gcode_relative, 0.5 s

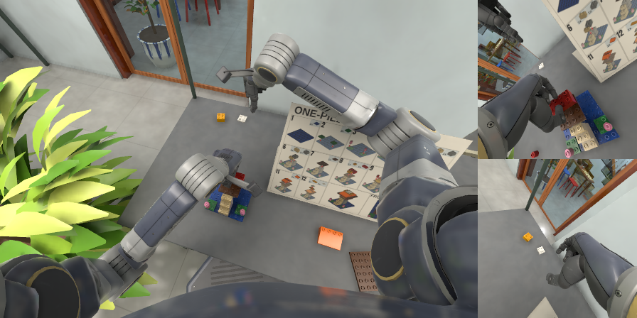R 562 -99 202, 0 -1 -100, 100 8 0, 32, tips 15 14 124, 15 80 126, 7 43 74, -10 41 66, -21 39 60. L 366 -21 97, 0 0 -100, -89 46 0, 7, tips 18 -30 107, 18 -62 108, 6 -44 66, -10 -42 59, -22 -41 53. Base. Camera 101 -8 643, 51 -6 -86, -12 -99 0

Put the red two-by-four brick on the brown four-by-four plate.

T1 G91 G1 X0.0 Y0.0 Z0.0 A0.0 B0.0 C0.0 S32.9
T2 G91 G1 X-0.6 Y-0.2 Z-3.4 A-0.1 B-1.4 C-1.5 S4.1
T2 M100 (middle) 0.0 -0.7 1.0
T2 M100 (little) 0.7 1.0 0.9
